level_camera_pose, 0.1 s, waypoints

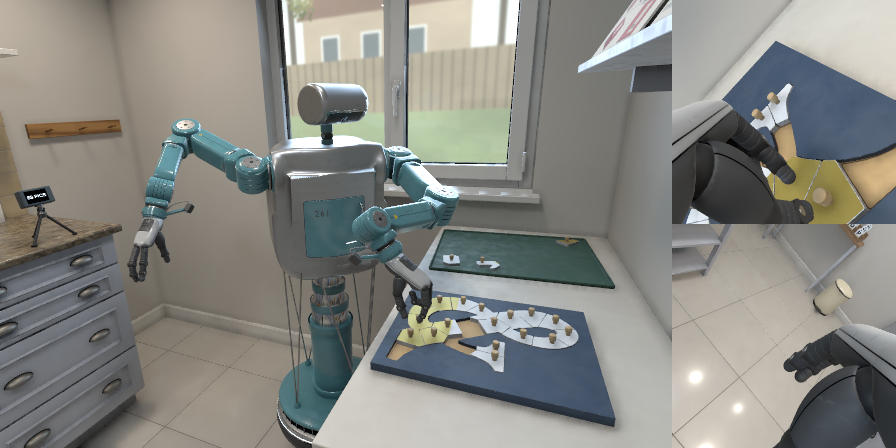R -524 405 1017, -1 100 5, -23 5 -97, 96, tips 15 -12 123, 21 106 124, 4 106 125. L 152 454 791, 0 100 0, -87 0 49, 10, tips 15 -30 124, 15 -64 126, 7 -44 71. Base. Camera 527, -1 28 96, 100 4 0
R369601504499600505477505403096t500500500i500500500m500500500 L538614448500600500413500549010t500500500i500500500m500500500 B500500500

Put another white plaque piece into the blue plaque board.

R369601504499600504477504403096 L548611460500600499429500570010m500500503
